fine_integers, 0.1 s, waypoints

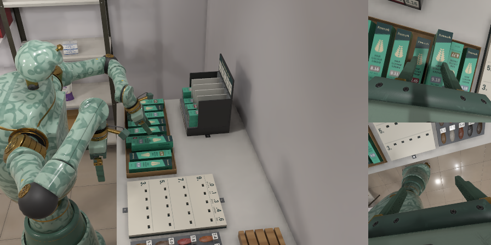R 301 -280 306, 0 0 -100, 0 -100 0, 110. L 463 166 103, 44 2 -90, 4 -100 0, 54. Base. Camera 439 -1199 1140, 11 80 -60, 99 -13 1
30124,-28009,30644,31406,12,-55,11000,46315,16611,10350,-30449,-578,-7133,5354,0,0,0

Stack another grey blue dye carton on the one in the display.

30130,-28034,30614,31418,18,-15,11000,42429,13381,10450,-30462,-560,-6844,5354,-6,5,3
